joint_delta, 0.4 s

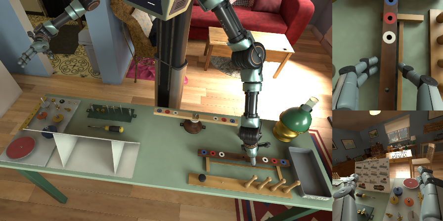R joints -4 41 63 139 -71 -13, 488 -375 318, 60 79 -7, 78 -61 -17, 126, tips 0 -75 146, 12 74 147, -12 74 147. L joints -25 42 47 35 -41 -164, 61 690 30, -23 33 -92, 83 55 0, 43, tips 0 31 145, 12 -30 147, -12 -30 147. Torso joints 931. Base. Camera 711 607 916, -52 -38 -76, -64 77 5

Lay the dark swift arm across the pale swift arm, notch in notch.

Ri500500500m500500500 L502498496498503499489t500492500i500509500m500509500 B500500500
